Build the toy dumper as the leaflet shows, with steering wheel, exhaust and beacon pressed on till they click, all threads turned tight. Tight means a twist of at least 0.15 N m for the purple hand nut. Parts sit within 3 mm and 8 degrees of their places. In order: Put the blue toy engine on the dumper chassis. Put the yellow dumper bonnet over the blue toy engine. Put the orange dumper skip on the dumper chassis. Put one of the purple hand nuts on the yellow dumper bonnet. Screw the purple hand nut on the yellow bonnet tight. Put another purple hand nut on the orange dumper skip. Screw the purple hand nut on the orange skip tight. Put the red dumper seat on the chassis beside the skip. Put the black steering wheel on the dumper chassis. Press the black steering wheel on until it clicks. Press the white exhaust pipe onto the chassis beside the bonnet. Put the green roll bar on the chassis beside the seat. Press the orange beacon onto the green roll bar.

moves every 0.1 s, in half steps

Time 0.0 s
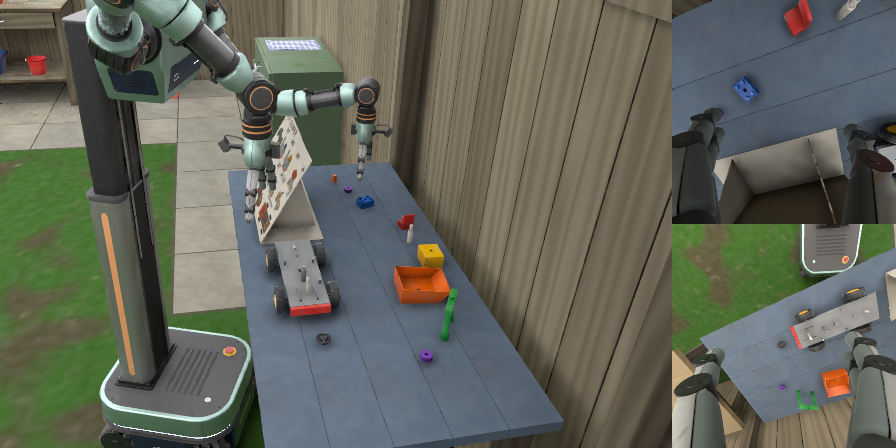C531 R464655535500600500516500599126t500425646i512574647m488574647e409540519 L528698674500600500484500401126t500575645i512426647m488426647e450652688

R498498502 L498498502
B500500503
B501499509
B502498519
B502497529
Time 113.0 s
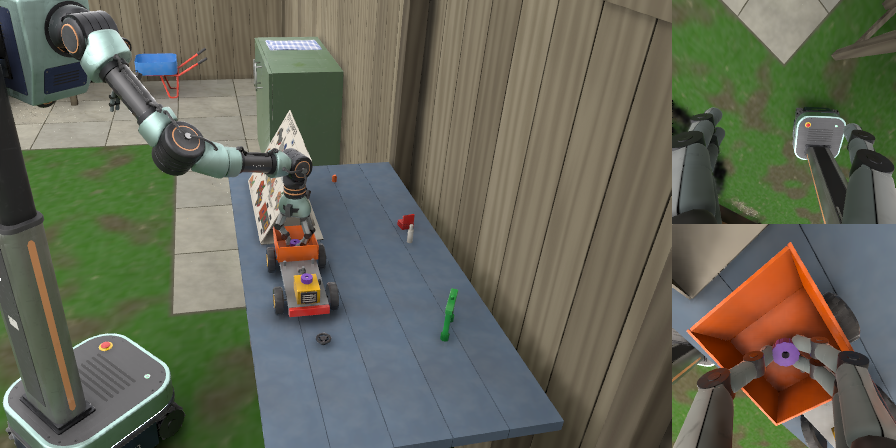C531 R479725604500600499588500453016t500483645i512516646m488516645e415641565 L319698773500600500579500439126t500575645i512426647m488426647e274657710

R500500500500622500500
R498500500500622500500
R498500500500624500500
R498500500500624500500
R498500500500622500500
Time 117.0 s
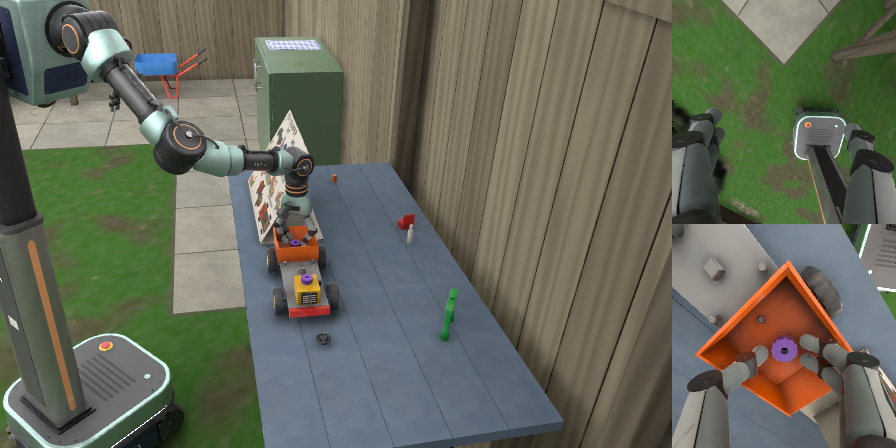C531 R480724604499600500407500537034t500474645i512525646m488525646e416640565 L319698773500600500579500439126t500575645i512426647m488426647e274657710

R498502500500382500500
R498502500500382500500
R498502500500406500500
R498498500500450500500
hold
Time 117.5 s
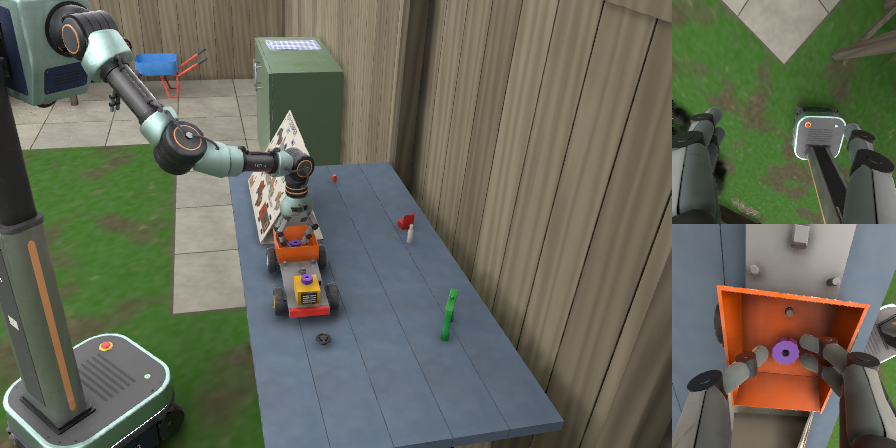C531 R480724604499600499406499466034t500474645i512525646m488525646e416640565 L319698773500600500579500439126t500575645i512426647m488426647e274657710

hold
hold
R498498498502502498500t500508500i500493500m500493500
R498500496502504498500t500511500i500489500m500489500
R498500496502504498500t500510500i500489500
Rt500502499i500499500m500499500
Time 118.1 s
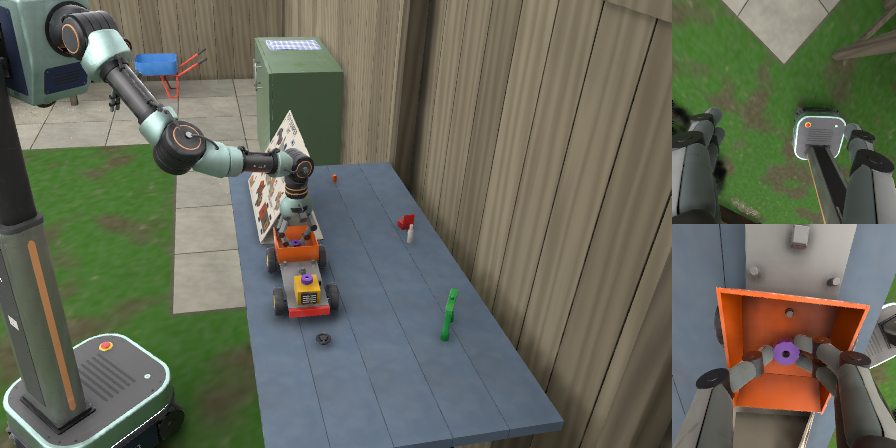C531 R480725603500600500406500467020t500481646i512518647m488519647e415640564 L319698773500600500579500439126t500575645i512426647m488426647e274657710

Rt500508496i500496498m500495498
R498498500500508500500t500516492i500490495m500489495
R498498500500546500500t500520491i500487494m500486494
R496498498500590500500t500520492i500486495m500485495
R496498498500616500500t500519492m500485495
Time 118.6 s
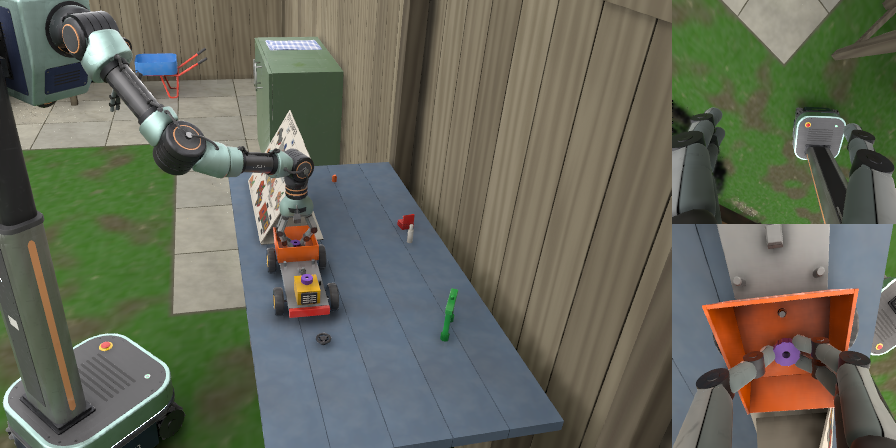C531 R480725603500600500400500497017t500483644i512517645m488518646e415640564 L319698773500600500579500439126t500575645i512426647m488426647e274657710

R496498498500620500500
R496498498502622500500
R496498498502620500500
R496498498500620500500
R496498498500622502500
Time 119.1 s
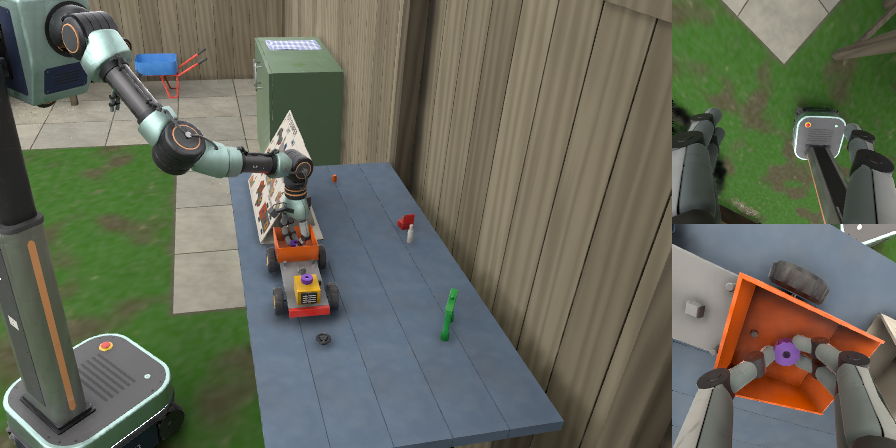C531 R480725603501600500448500585017t500483644i512517646m488518646e415640564 L319698773500600500579500439126t500575645i512426647m488426647e274657710

R496498498502622500500
R496498498502620500500
R496498500500620500500
R496498500500622502500
R496498502500622502500
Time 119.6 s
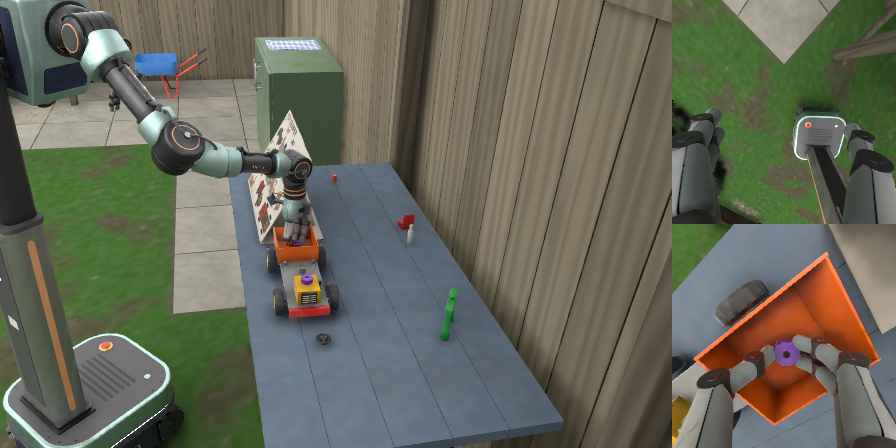C531 R479725603501600500549499587017t500483644i512517646m488518646e415640563 L319698773500600500579500439126t500575645i512426647m488426647e274657710

R496498502500622500500
R496498502500622500500
R496498500502620500500
R498498500502620500500
R498498500500620500500
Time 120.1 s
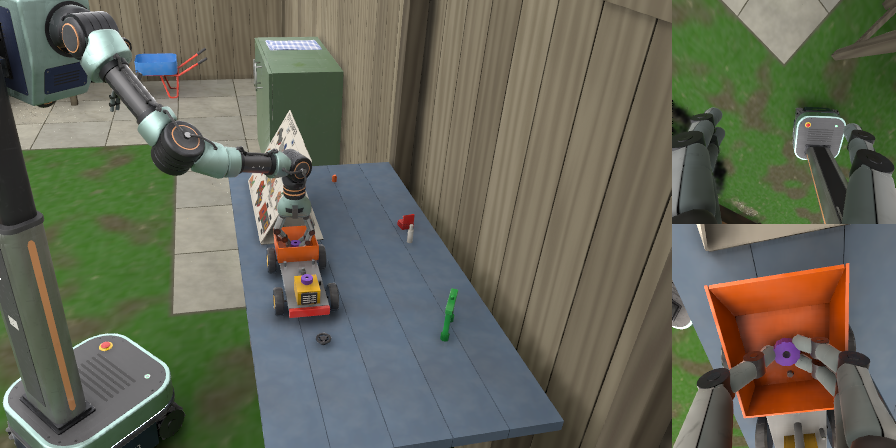C531 R479725603501600501600499499017t500483644i512517646m488518646e415640563 L319698773500600500579500439126t500575645i512426647m488426647e274657710

R498498502500618500500
R498498502502620500500
R498498502502622500500
R500498500502620502500
R500498500500622502500
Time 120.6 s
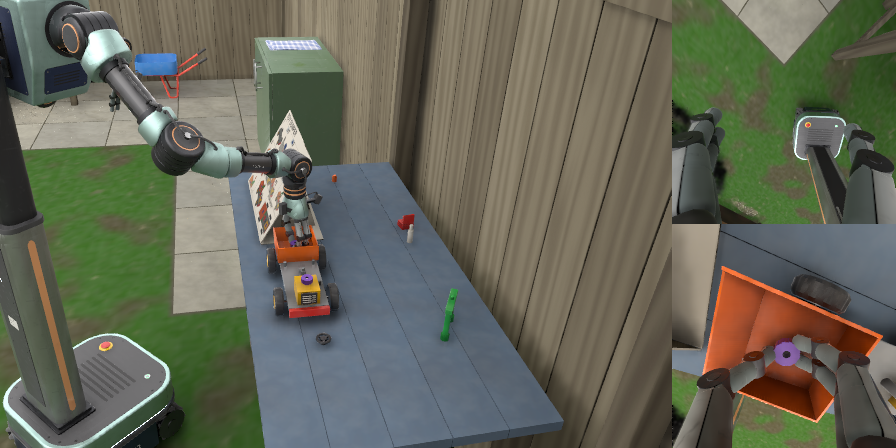C531 R480725604501600501549500413017t500483644i512517646m488518646e415640564 L319698773500600500579500439126t500575645i512426647m488426647e274657710

R500498500500622500500
R498498502500620500500
R498498500502620500500
R500498498502618500500
R500498498500584500500
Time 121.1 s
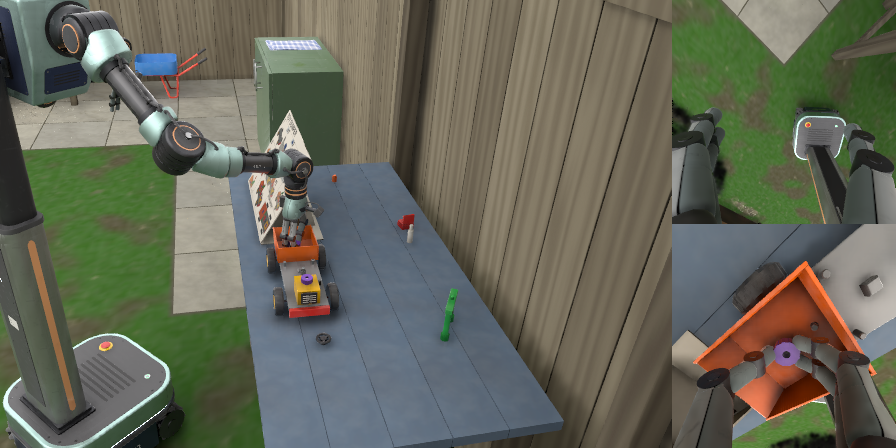C531 R480725604500600501448501414017t500483644i512517646m488518646e415640565 L319698773500600500579500439126t500575645i512426647m488426647e274657710

R498498500500538500500
Rt500518492m500484494
hold
Rt500515494i500488496m500486495
R498498498500498500500t500506498i500495499m500494499
R498496498500496500500t500499500i500501500m500501500
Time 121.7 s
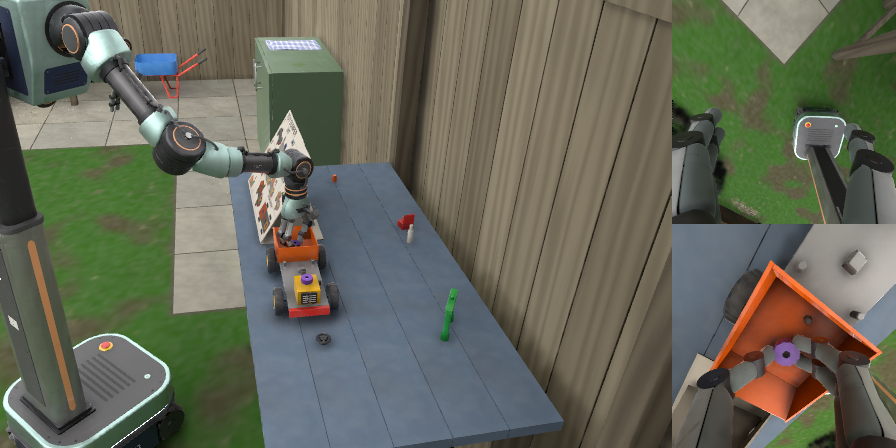C531 R480725604500600500435500424018t500483645i512517646m488518646e415640565 L319698773500600500579500439126t500575645i512426647m488426647e274657710

R496496498500490500500t500498500i500502500m500502500
R496496500500482498500t500498500i500503500m500503500
R496494500500448498500t500497500i500504500m500504500
R494492497500408500500t500495500i500505500m500504500
R494492497500382500500t500494500
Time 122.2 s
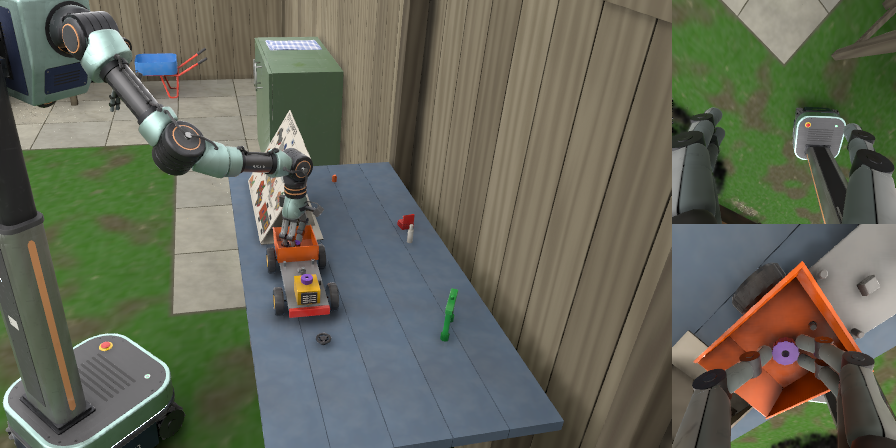C531 R480724604500600500466500406027t500478645i512521646m488523646e415640564 L319698773500600500579500439126t500575645i512426647m488426647e274657710

R496492500500376498500t500496500i500503500
R496494500500376498500
R496496500498374500500
R496498498498374500500
R498498498500374500500
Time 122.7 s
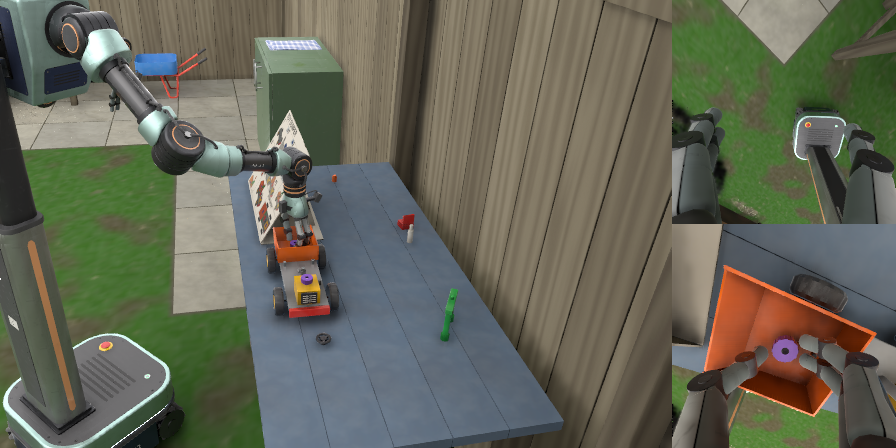C531 R479724604500600500568500426033t500474645i512524646m488524646e415639563 L319698773500600500579500439126t500575645i512426647m488426647e274657710

R496498498500374498500
R496496498500374498500
R496496498500376500500m500501500
R498496498500378500500
R498498500500382500500
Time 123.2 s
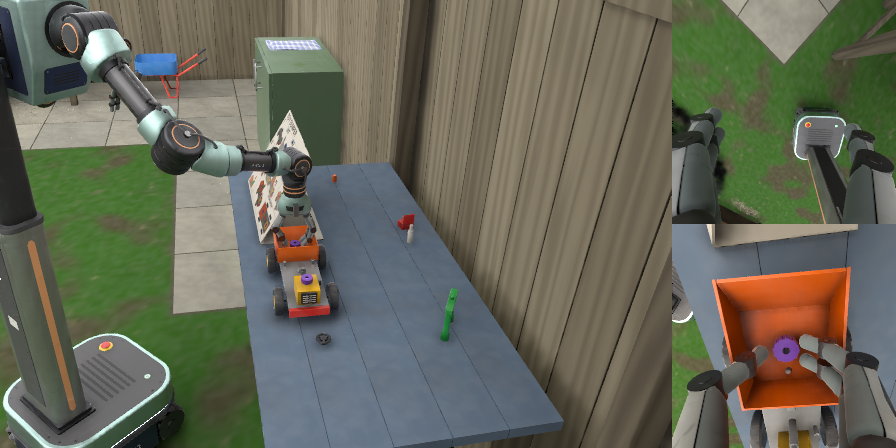C531 R479724603500600501597500525033t500474645i512524646m488525646e415639563 L319698773500600500579500439126t500575645i512426647m488426647e274657710

R498498498500380498500
R498498498500380498500
R498498498498380498500
R500498500498382500500
R500498500498380500500
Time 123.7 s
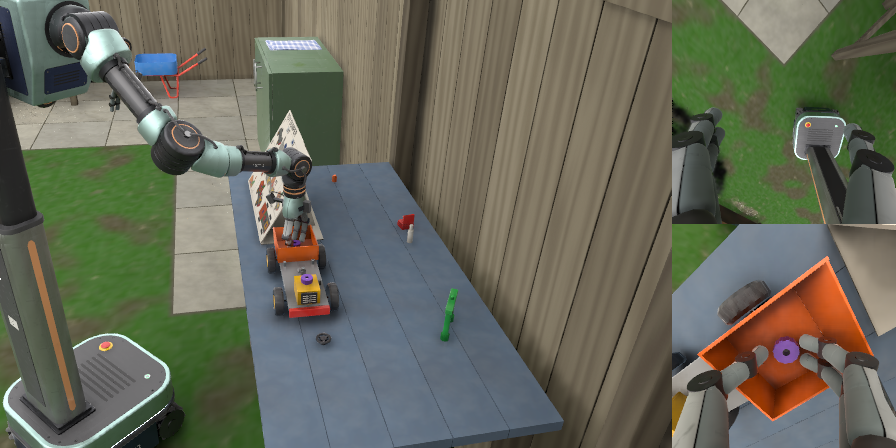C531 R479724603500600500527500596034t500474645i512524646m488525646e415639563 L319698773500600500579500439126t500575645i512426647m488426647e274657710

R500496500500382500500
R498496498500382498500
R498498498500382498500
R498498500500380498500
R498498502500382500500
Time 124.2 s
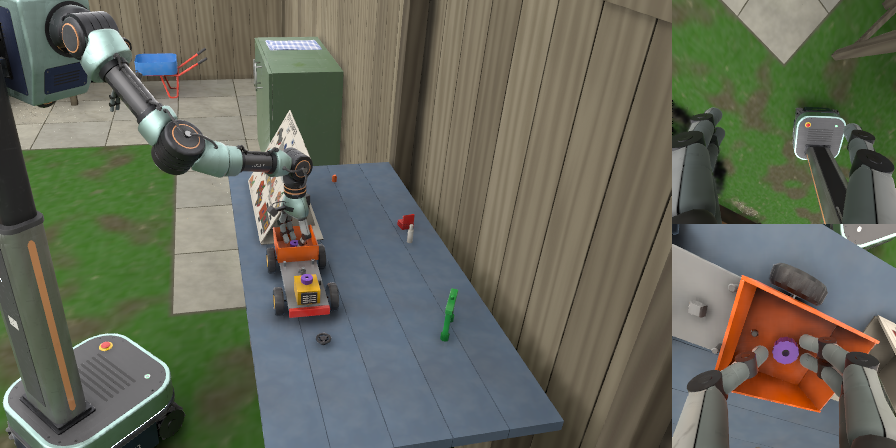C531 R480724603501600501430500572034t500474645i512524646m488525646e415639563 L319698773500600500579500439126t500575645i512426647m488426647e274657710

R498500502498382500500
R498502500498382498500
R498502500500380498500
R498500500500390500500
R498500500500426500500
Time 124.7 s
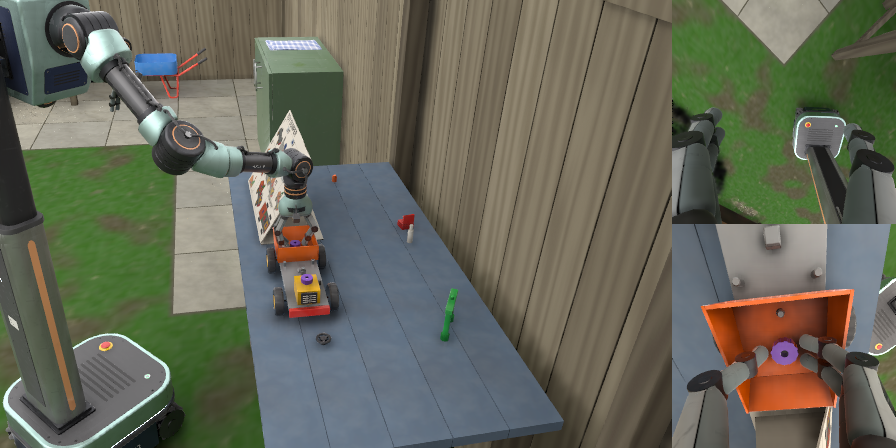C531 R480725603500600501402500478034t500474645i512524646m488525646e415640564 L319698773500600500579500439126t500575645i512426647m488426647e274657710

hold
R498498500500494498500
hold
R498496500500500500500
hold
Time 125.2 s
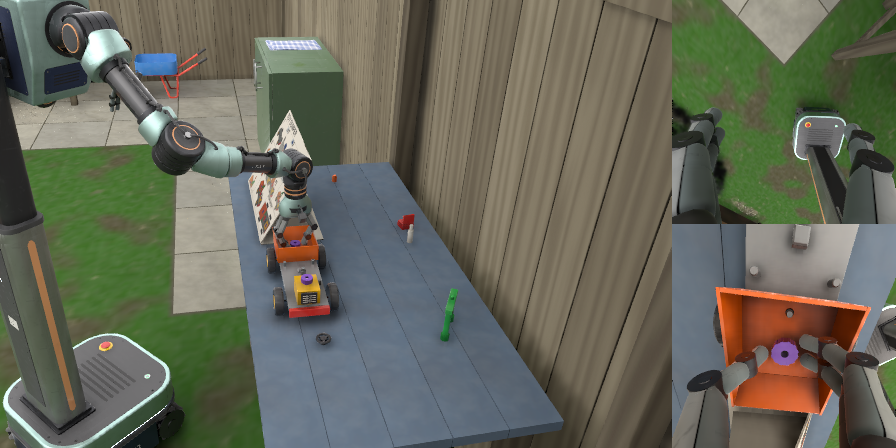C531 R480725603501600500406501465034t500474645i512524646m488525646e415640564 L319698773500600500579500439126t500575645i512426647m488426647e274657710

hold
R498498500500502500500t500503500i500497500m500497500
R500500502500504500500t500511500i500489500m500489500
R500500500498504500500
R498498500t500502500i500499500m500499500
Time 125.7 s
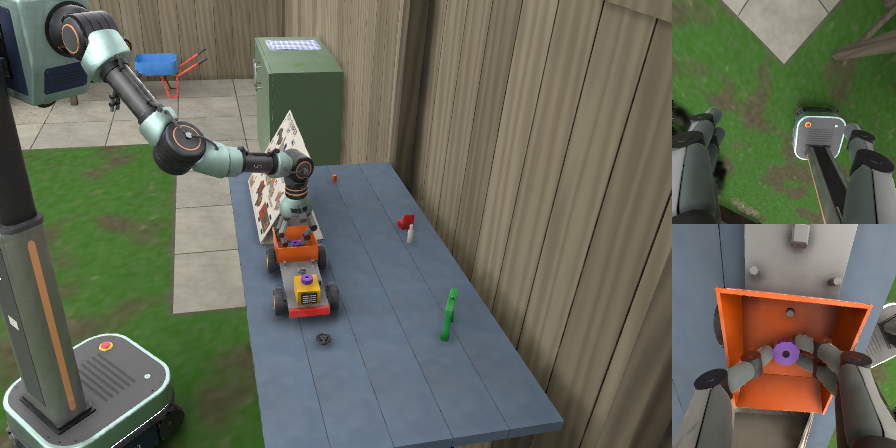C531 R480725604500600500406500467021t500481645i512519647m488518647e415640565 L319698773500600500579500439126t500575645i512426647m488426647e274657710

Rt500507497i500494498m500496498
R498498500500508500500t500515493i500488495m500490496
R498498498502548500500t500519491i500485494m500486494
R498498498502590500500m500487495
R496498496500612500500t500519492i500484494m500486495
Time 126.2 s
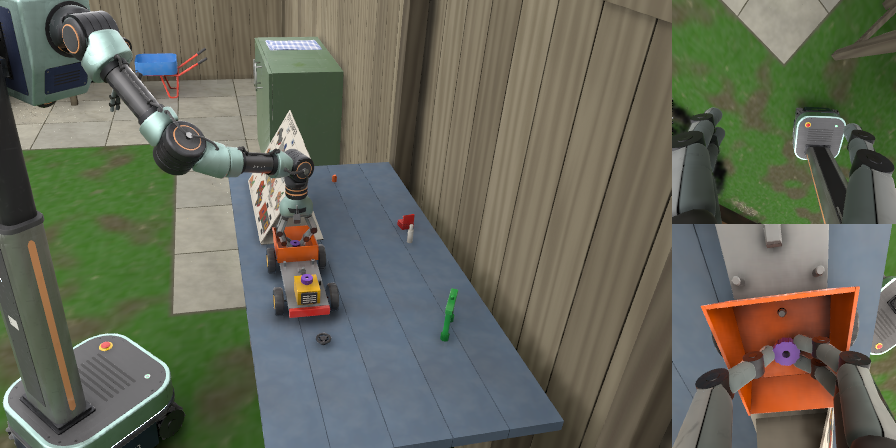C531 R480725603500600500400500497018t500483644i512518646m488517645e415640565 L319698773500600500579500439126t500575645i512426647m488426647e274657710

R496498498500620500500
R496498498500620500500t500517493i500485495m500488496
R496498498500622500500t500512496i500489497m500492498
R496498498500622500500
R496498498500622500500
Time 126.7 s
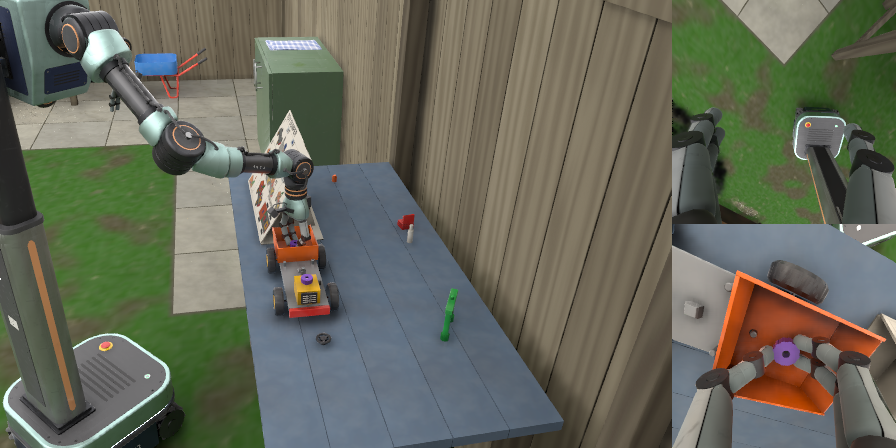C531 R480725603500600500449500586018t500482645i512518646m488517646e415640564 L319698773500600500579500439126t500575645i512426647m488426647e274657710

R496498498500620500500t500515494i500487495m500490496
R496498498500620500500t500513495i500488496m500491497
R494498499500620500500
R494498501500622500500t500514495m500490497
R496498502500622500500
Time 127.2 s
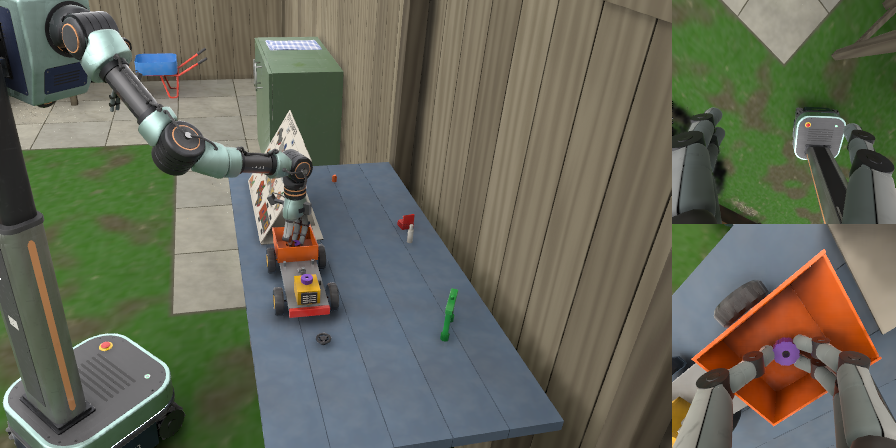C531 R479725603500600500550500587018t500482645i512518646m488517646e415640564 L319698773500600500579500439126t500575645i512426647m488426647e274657710

R496498500500620500500t500516493i500486495m500489496
R496498500500622500500t500517493i500485495m500488496
R496498502500620500500t500519491i500484494m500486495
R498498502500622500500t500514495i500487496m500490497
R498498502500618500500t500515494i500487495
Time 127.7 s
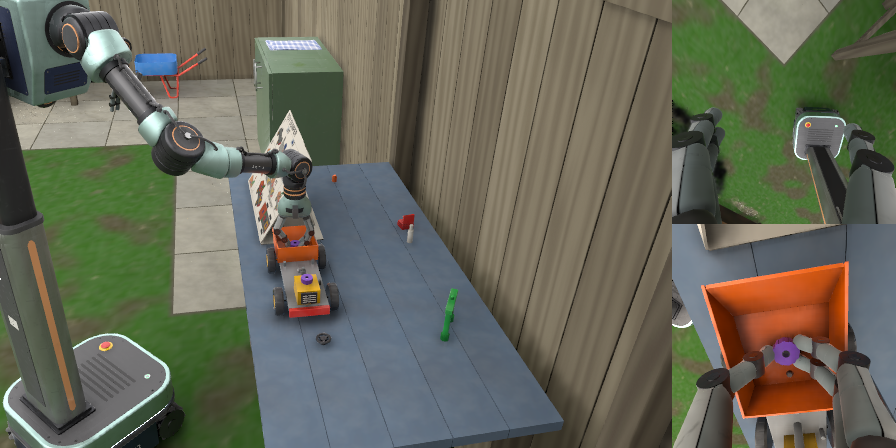C531 R479725603500600500600500499018t500482645i512518646m488517646e415640564 L319698773500600500579500439126t500575645i512426647m488426647e274657710

R498498502500618500500t500513495i500488496m500492497
R498498502500622500500
R500498502500622500500
R500498500500622500500
R500498500500620498500t500516493i500486495m500489496
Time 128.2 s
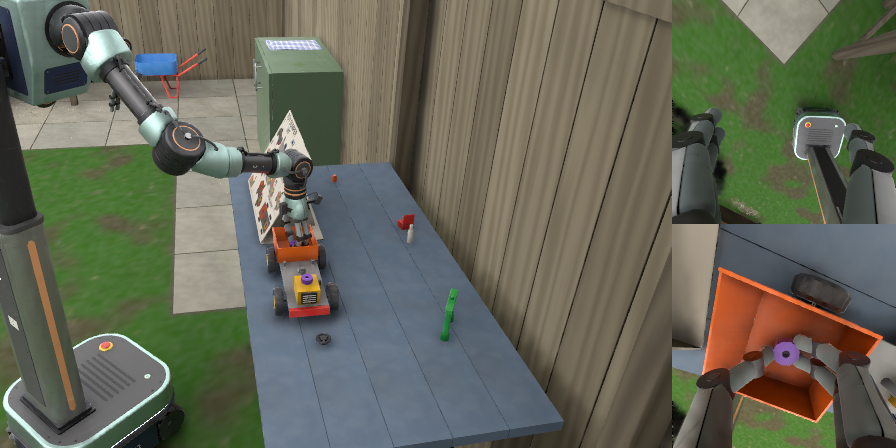C531 R479725604500600500549500413018t500482645i512518646m488517646e415640565 L319698773500600500579500439126t500575645i512426647m488426647e274657710

R500498500500622498500t500518492i500484494m500487496
R500498500500622500500t500514494i500487495m500491497
R500498498500620500500t500516493i500486494m500489496
R500498498500616500500
R500498498500584500500t500514495i500487496m500491497
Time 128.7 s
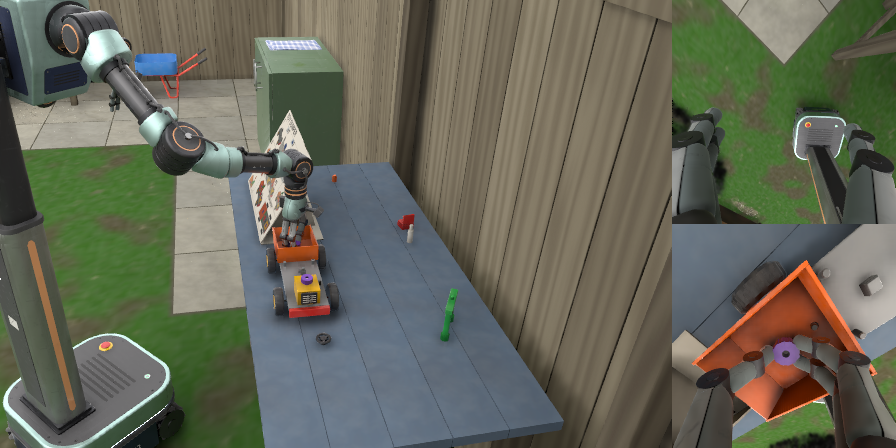C531 R480725604500600500449500414018t500482645i512518646m488517646e415641565 L319698773500600500579500439126t500575645i512426647m488426647e274657710

R500498500500538500500
R498498500t500513495i500488496m500492497
hold
Rt500511496i500489497m500493498
R498498498500498500500t500505498i500496498m500497499
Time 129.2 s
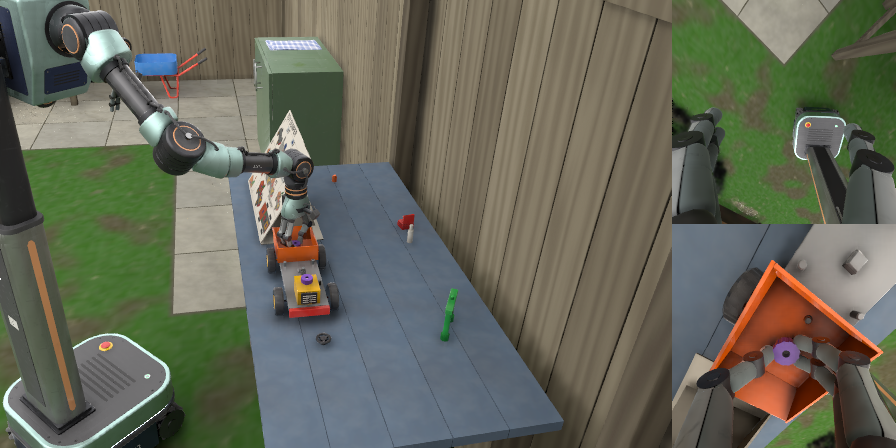C531 R480725604500600500435500424018t500482645i512518646m488517646e415641565 L319698773500600500579500439126t500575645i512426647m488426647e274657710

R498498498500496500500t500499500i500501500m500501500
R498496498500490500500t500498500i500502500m500502500
R496496498500482500500t500497500i500503500m500503500
R496494498500448500500t500496500i500504500m500504500
R496494500500408500500t500495500i500504500m500505500
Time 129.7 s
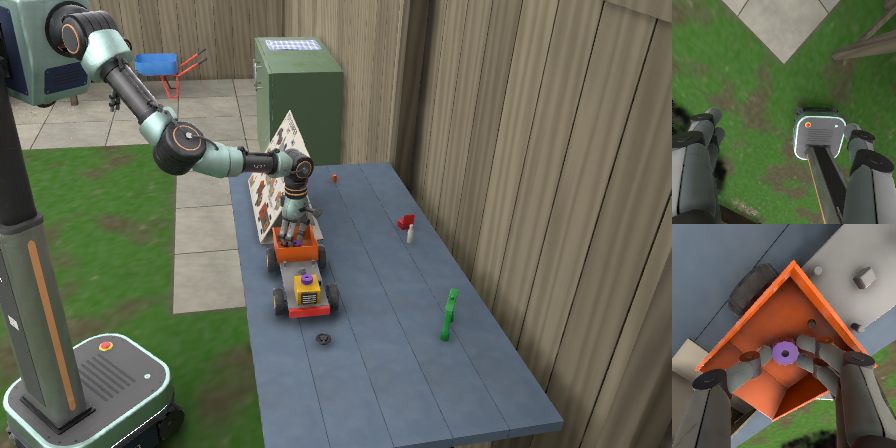C531 R480725604500600500458499409027t500478645i512522646m488521646e415640565 L319698773500600500579500439126t500575645i512426647m488426647e274657710

R496492500500384500500
R494492499502378500500t500497500m500503500
R496494498502378500500i500501500
R496496498500374498500
R498496498500374498500
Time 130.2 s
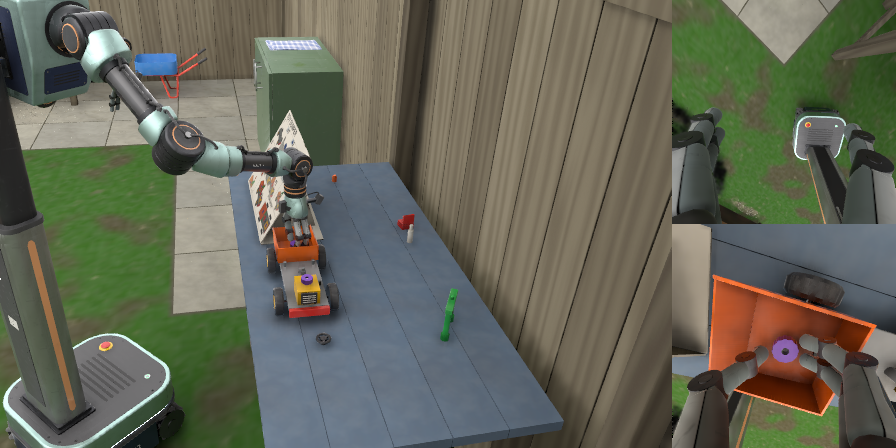C531 R479724603500600500559500419033t500474645i512525647m488525646e415640564 L319698773500600500579500439126t500575645i512426647m488426647e274657710

R496496500500374500500
R496498500500374500500
R496498500500374500500
R498498498500376500500
R498496496500374500500
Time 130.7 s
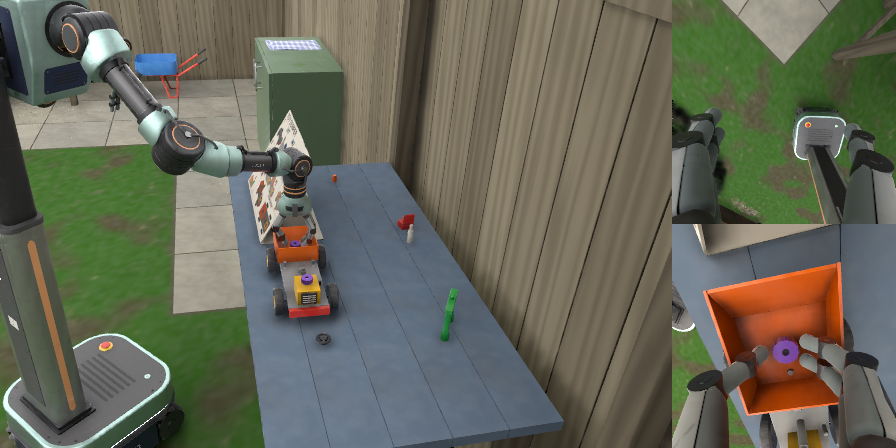C531 R479724603500600500599500516033t500474645i512525647m488525646e415639563 L319698773500600500579500439126t500575645i512426647m488426647e274657710

R498498498500378500500
R498498498500378500500
R498498498500380500500
R498496498500380500500
R498498498500382500500
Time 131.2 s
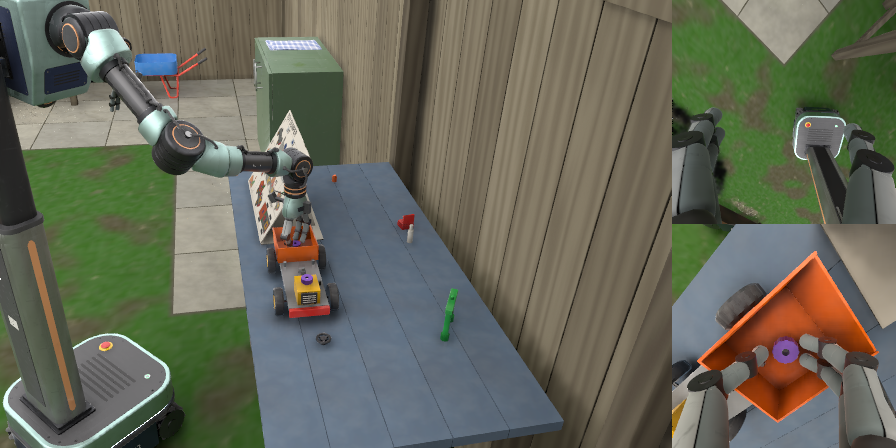C531 R479724603500600500535500594033t500474645i512525647m488525646e415639563 L319698773500600500579500439126t500575645i512426647m488426647e274657710

R500498500500380500500
R500498500500380498500
R498496500500382498500
R498496500500380500500
R498498500500380500500
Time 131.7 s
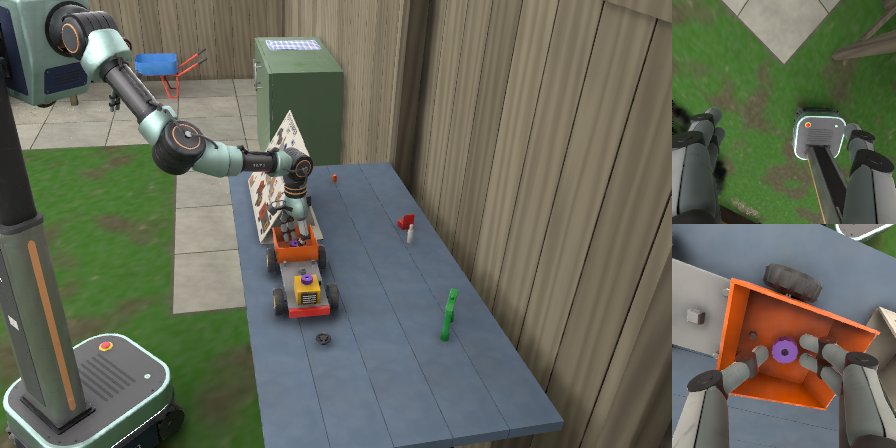C531 R480724603500600500436500577033t500474645i512525647m488525646e415639563 L319698773500600500579500439126t500575645i512426647m488426647e274657710

R500500500500380500500
R498500500500384500500
R498500502500382500500
R498502502500380498500
R498502500500392498500
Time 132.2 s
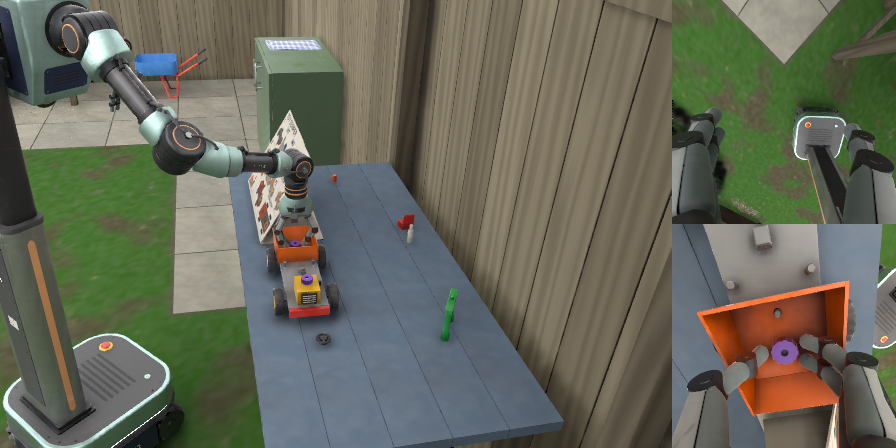C531 R480725603500600500400500495033t500474645i512525647m488525646e415640564 L319698773500600500579500439126t500575645i512426647m488426647e274657710

R498500500500430500500
hold
R498496500500496500500
hold
Rt500504500i500495500m500496500
R498498498500504498500t500511500i500488500m500489500
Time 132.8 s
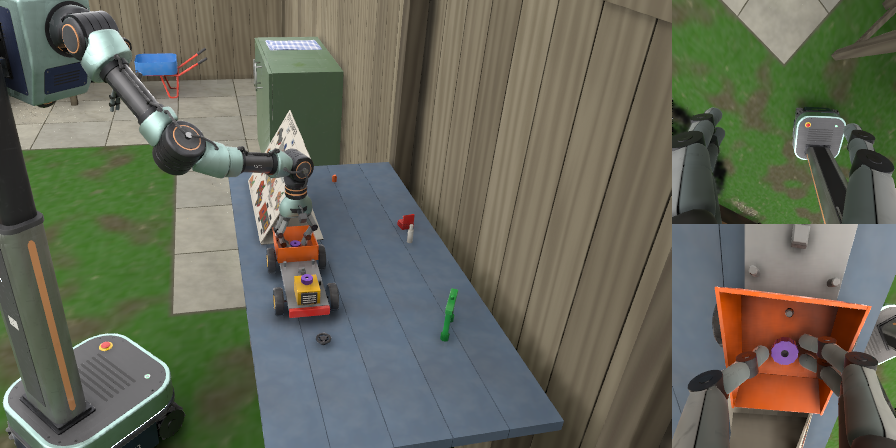C531 R480725603500600500406500465030t500476645i512523647m488523646e415640565 L319698773500600500579500439126t500575645i512426647m488426647e274657710

R500500498t500508500i500492500m500492500
R500500500500504500500t500505499i500496499m500496499
R498498500t500511495i500492496m500492497
Rt500518491i500486493m500486494
R498498498500510500500i500486494m500485494
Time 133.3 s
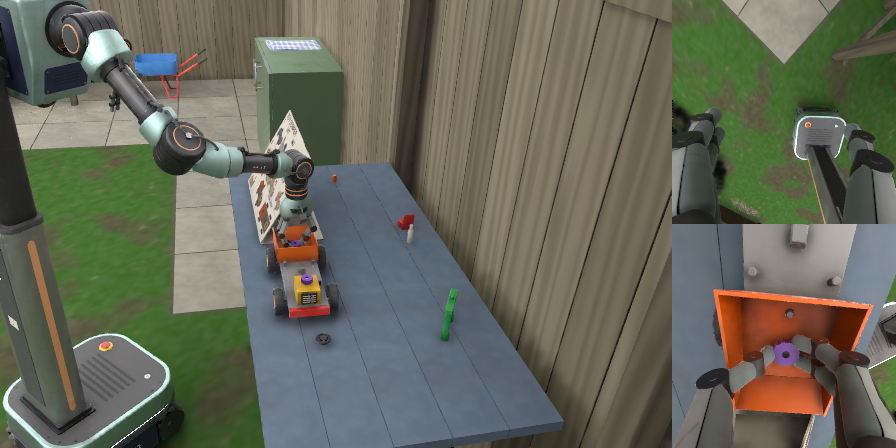C531 R480725603500600500405500468017t500483644i512516645m488517646e415640565 L319698773500600500579500439126t500575645i512426647m488426647e274657710

R498498498500552500500t500518492i500485495m500485495
R496498498500594498500m500485495
R496498498500616498500
R496498496500620500500
R496498496500620500500
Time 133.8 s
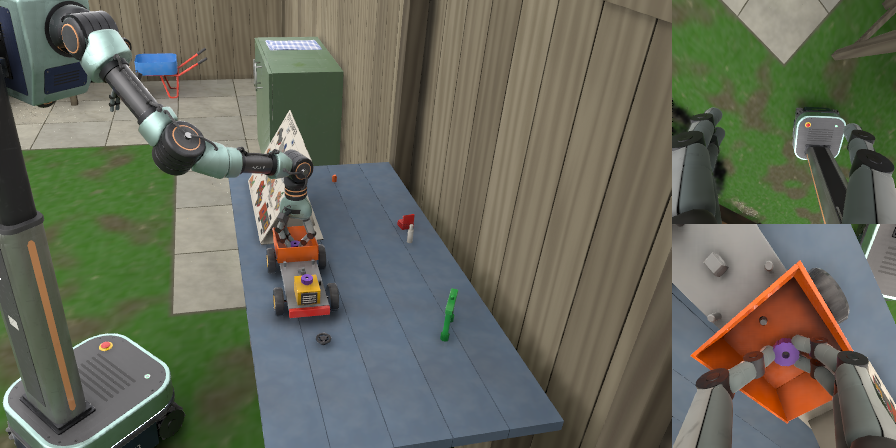C531 R480725603500600500413500550016t500483644i512516646m488517646e415640565 L319698773500600500579500439126t500575645i512426647m488426647e274657710

R496498498500620500500
R496498498500622500500
R496498498502620500500
R496498500500622500500
R496498500500620500500
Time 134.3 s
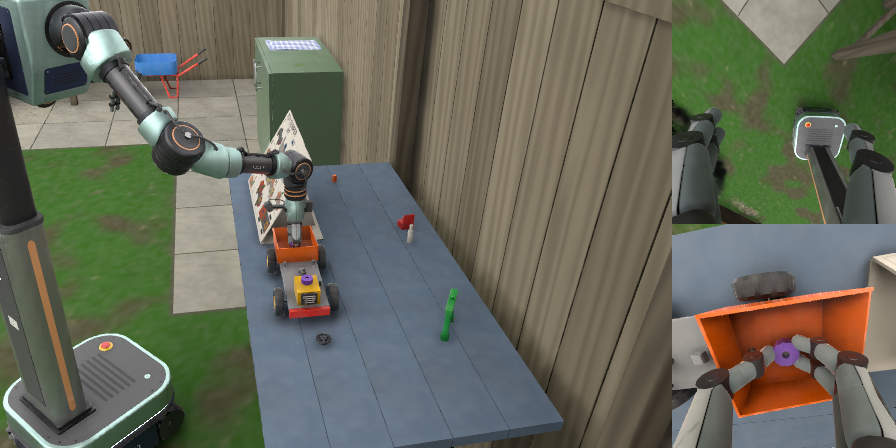C531 R480726602500600500501500600016t500483644i512516646m488517646e415640564 L319698773500600500579500439126t500575645i512426647m488426647e274657710

R496498500500622500500
R496498500500620498500
R496498502500620500500
R496498502500622500500
R496498502500624500500
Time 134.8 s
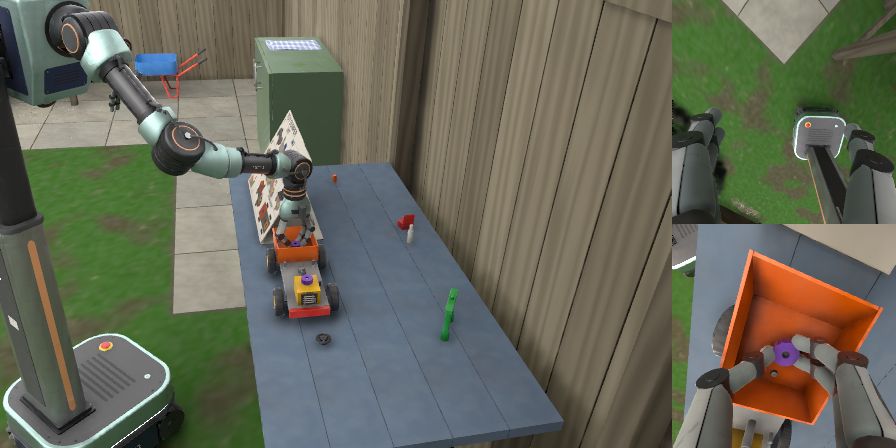C531 R479726603500600500582500557016t500483644i512516646m488517646e415640564 L319698773500600500579500439126t500575645i512426647m488426647e274657710

R496498502500620500500
R496498502502620500500
R496498500502622500500
R498498500500622500500
R498498500500622500500
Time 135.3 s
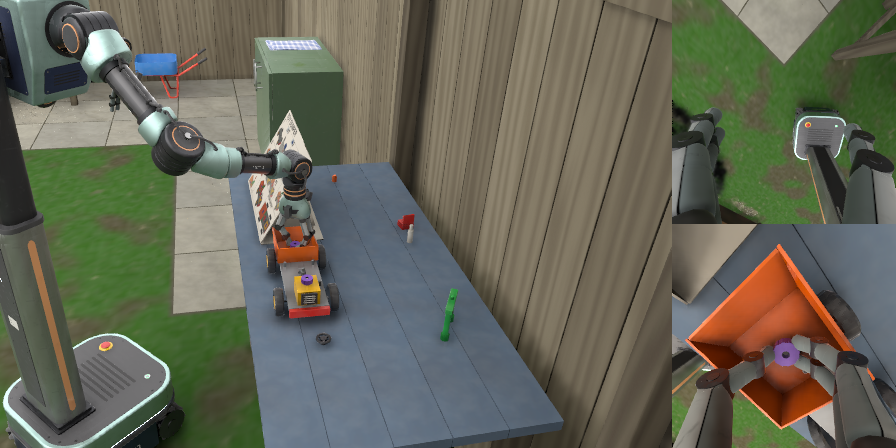C531 R479726603500600500585500447016t500483644i512516646m488517646e415640564 L319698773500600500579500439126t500575645i512426647m488426647e274657710

R498498502500622500500
R498498502500620500500
R500498502500620500500
R500498500500620500500
R500498500500622500500
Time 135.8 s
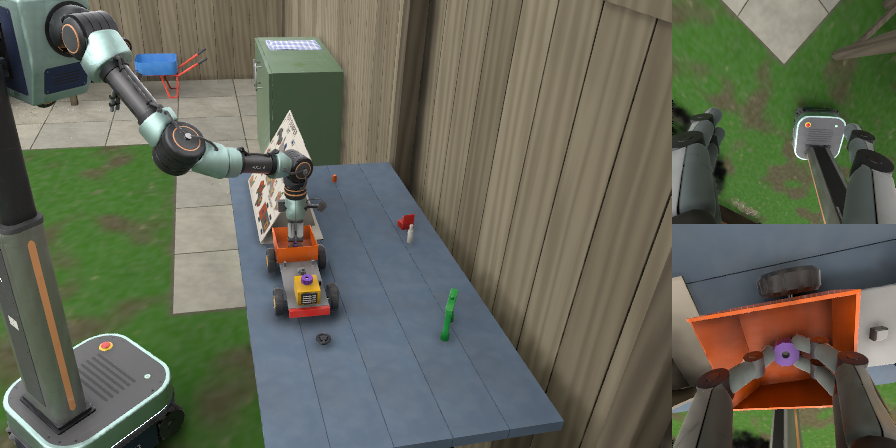C531 R480726604500600500496500400016t500483644i512516646m488517646e415641565 L319698773500600500579500439126t500575645i512426647m488426647e274657710

R500498498500624500500
R500498498500616498500
R498498498500578498500
hold
R498498500502506500500
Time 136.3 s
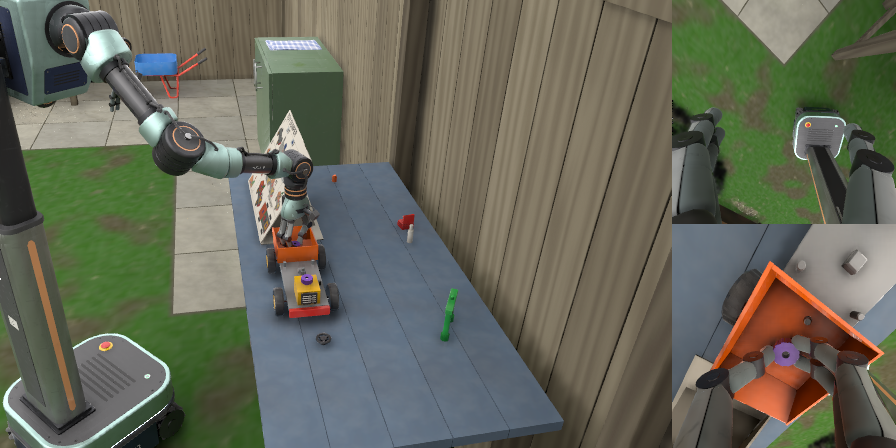C531 R480726603500600499435500424016t500483644i512516646m488517646e415641565 L319698773500600500579500439126t500575645i512426647m488426647e274657710

hold
R498498500500500500500
hold
hold
R498498498500498500500t500514495i500489496m500488496
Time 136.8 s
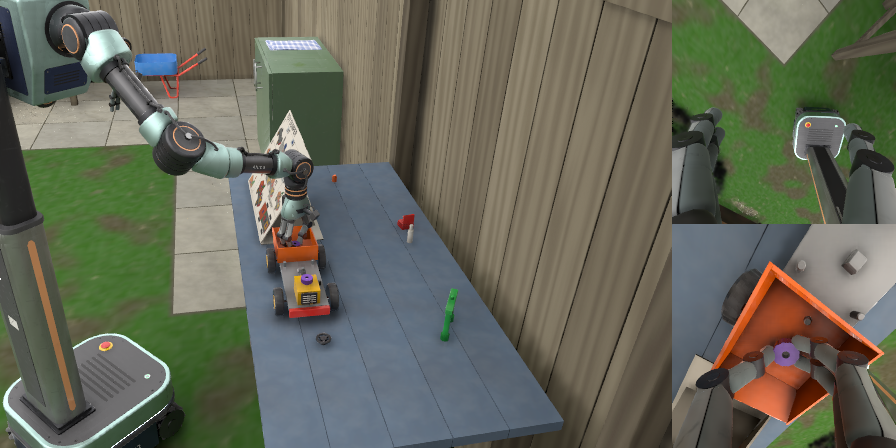C531 R480726604500600500435500424016t500483644i512516646m488517646e415641565 L319698773500600500579500439126t500575645i512426647m488426647e274657710

R498496498500494500500t500506498i500496498m500495498
R496496498500490498500t500499500i500501500m500501500
R496496500500478498500t500498500i500502500m500502500
R494494499500442500500t500497500i500503500m500503500
R494492499500402500500t500497500i500504500m500504500
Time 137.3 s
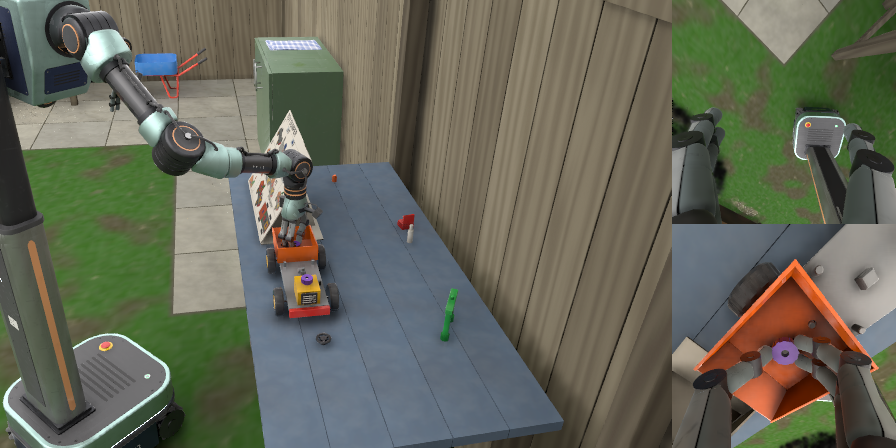C531 R480725603500600500459500409023t500479645i512519646m488519646e415640565 L319698773500600500579500439126t500575645i512426647m488426647e274657710

R496492498500382500500t500495500i500506500m500506500
R496492498500376500500t500494500
R496494500500376500500t500496501
R496496500500376500500m500502501
R496498500500374500500
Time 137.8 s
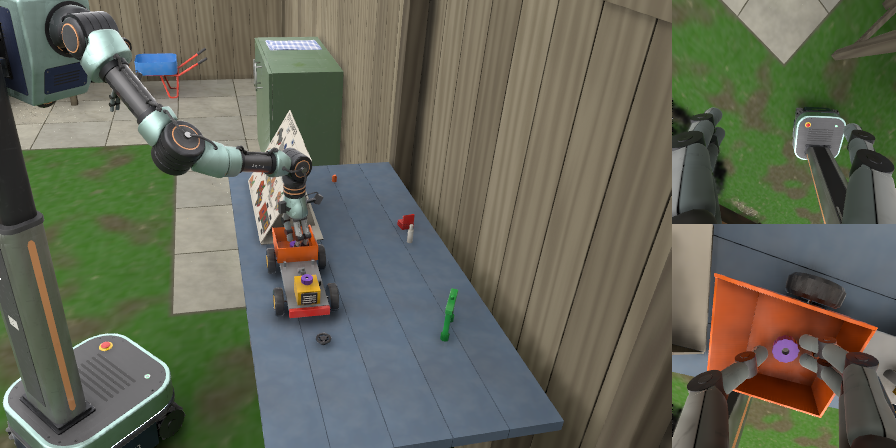C531 R479724603500600500562500421034t500474646i512524646m488525646e415640563 L319698773500600500579500439126t500575645i512426647m488426647e274657710

R496498498500374500500
R498496498500378500500
R498496498500378500500
R498498498500376500500
R498498498500378500500
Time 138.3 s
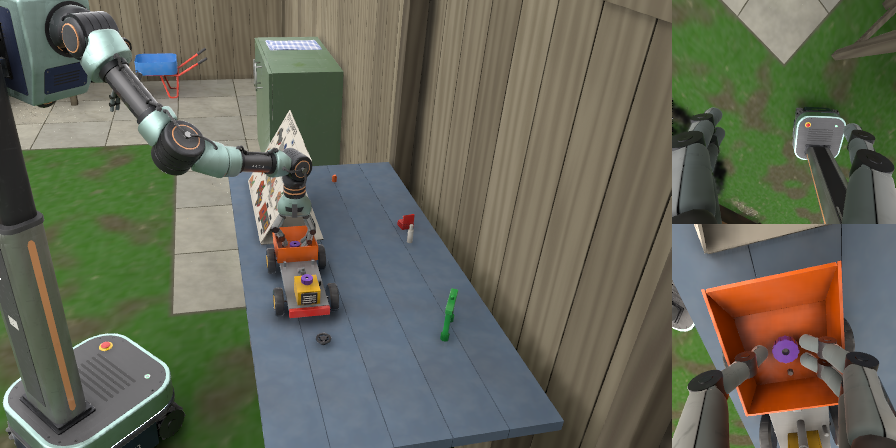C531 R479724603500600500598500517034t500474646i512525646m488525647e415639563 L319698773500600500579500439126t500575645i512426647m488426647e274657710

R498498498500374500500
R498498498500376498500
R498500498500376498500
R498500500500382500500
R498502500498384500500
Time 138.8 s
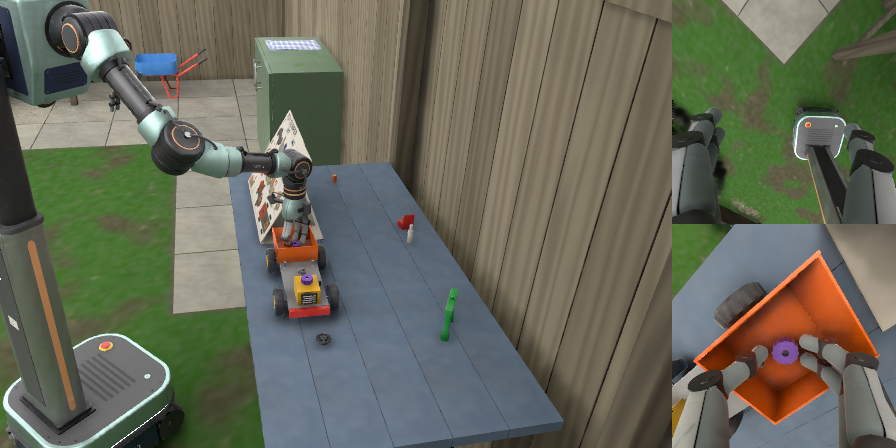C531 R479725603500600500532500595034t500474646i512525646m488525647e415639563 L319698773500600500579500439126t500575645i512426647m488426647e274657710

R498502500498386500500
R498500498500420500500
R498498498500464500500
R498498498500492500500
hold
hold
